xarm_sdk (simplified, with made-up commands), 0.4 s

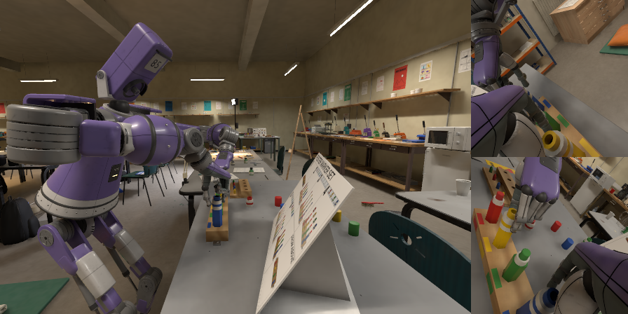R 475 -85 942, -1 -2 -100, 64 77 -2, 24, tips 15 19 124, 15 74 126, 7 43 71, -10 41 62. L 447 72 942, 0 1 -100, 5 100 1, 22, tips 16 -21 124, 16 -73 125, 7 -44 67, -10 -41 60. Base. Camera 649 -716 1181, -17 97 -15, 99 17 -1
right.set_servo_cartesian([474.6, -84.5, 941.9, -178.9, 0.5, 140.6])
right.set_gripper_position(213)
right.move_thumb(14.8, 19.4, 124.3)
right.move_index(15.0, 74.1, 125.9)
right.move_middle(6.5, 42.9, 70.9)
right.move_ring(-10.1, 41.3, 61.8)
left.set_servo_cartesian([447.3, 72.5, 942.2, 179.5, 0.1, 177.0])
left.set_gripper_position(198)
left.move_thumb(16.5, -21.0, 124.2)
left.move_index(15.6, -72.5, 125.2)
left.move_middle(6.8, -44.1, 66.6)
left.move_ring(-9.8, -41.2, 59.7)
base.move(0.0, 0.0, 0.0)

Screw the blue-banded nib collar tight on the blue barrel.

right.set_servo_cartesian([476.4, -84.6, 943.0, -180.0, 0.0, 179.1])
right.set_gripper_position(218)
right.move_thumb(14.9, 19.4, 124.3)
right.move_index(15.1, 74.6, 125.9)
right.move_middle(6.5, 43.9, 73.9)
right.move_ring(-10.1, 40.3, 65.8)
left.set_servo_cartesian([445.5, 72.2, 942.0, 180.1, 0.0, 216.0])
left.set_gripper_position(212)
left.move_thumb(14.9, -19.6, 124.2)
left.move_index(14.6, -73.5, 125.2)
left.move_middle(5.8, -43.2, 73.3)
left.move_ring(-9.9, -40.3, 65.8)
base.move(0.0, -0.1, 0.0)
